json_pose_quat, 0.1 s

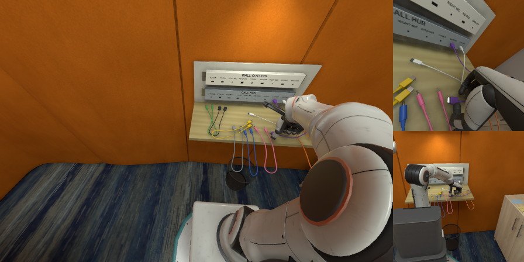R 504 -237 887, 2 3 -100, 70 -71 0, 14, tips 24 42 154, 24 94 157, 9 62 105, -14 57 93, -30 56 84. Base. Camera 19 161 1418, 67 4 -74, 7 -100 0
{"arm": {"position": [0.504, -0.237, 0.887], "rotation": [0.007, -0.925, -0.380, -0.016], "gripper": 0.014, "thumb": [0.024, 0.042, 0.154], "index": [0.024, 0.094, 0.157], "middle": [0.009, 0.062, 0.105], "ring": [-0.014, 0.057, 0.093], "little": [-0.030, 0.056, 0.084]}, "base": [0.000, 0.000, 0.000]}

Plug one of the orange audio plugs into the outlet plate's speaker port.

{"arm": {"position": [0.502, -0.239, 0.907], "gripper": 0.013, "index": [0.024, 0.091, 0.156], "little": [-0.030, 0.055, 0.085]}}
